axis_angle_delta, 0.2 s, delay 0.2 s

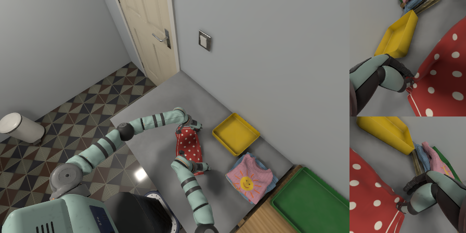R 541 -16 30, 3 -2 -100, 80 -60 4, 28, tips 13 19 104, 17 60 105, 4 60 105. L 671 177 22, 0 0 -100, -76 65 0, 0, tips 11 -38 102, 17 -46 105, 3 -45 104. Base. Camera 394 -127 983, 22 43 -88, 78 -61 -11

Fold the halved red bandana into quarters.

right position: 0.0 0.0 -1.4; rotation: -0.18 -0.51 0.84 0.1; gripper: 2.9; thumb: 0.0 -0.1 0.0; index: 0.0 0.0 0.0; middle: 0.0 0.0 0.0
left position: 0.0 0.0 0.0; thumb: 0.4 -1.9 -1.0; index: 0.0 1.7 -0.8; middle: 0.1 0.7 -0.3
